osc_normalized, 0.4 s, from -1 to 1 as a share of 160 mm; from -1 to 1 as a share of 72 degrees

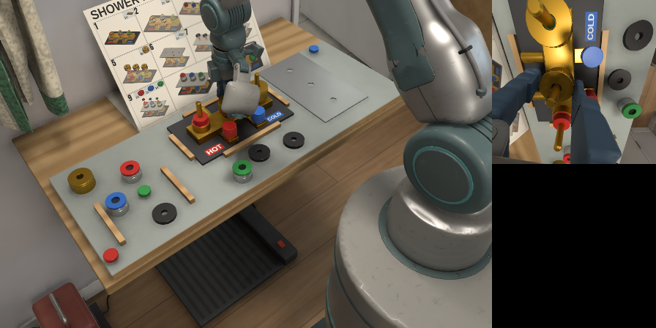R 547 38 79, 0 0 -100, -96 28 0, 55. Camera -152 469 773, 57 -38 -73, -58 -81 -4

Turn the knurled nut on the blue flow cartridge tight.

[0.031, -0.142, -0.003, 0.005, 0.000, 0.679, -0.23]
